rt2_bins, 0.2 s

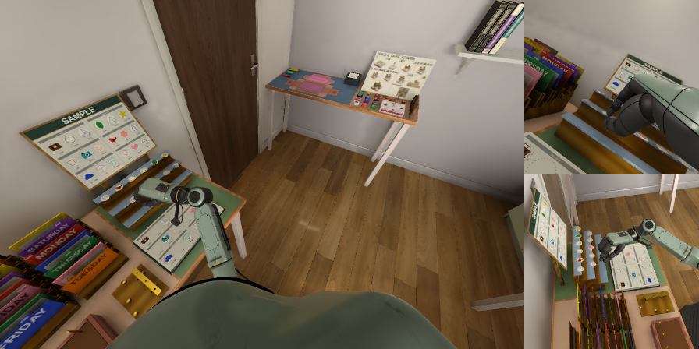R 692 111 114, 49 54 -69, 55 42 72, 0, tips 19 43 148, 22 69 150, 8 53 90, -13 49 80. Base. Camera 94 -45 722, 55 -38 -75, -57 -82 0

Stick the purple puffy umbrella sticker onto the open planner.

0 139 133 127 139 112 134 254 128 128 128 128 128 128 128 128 128 128 128 128 128 128 128
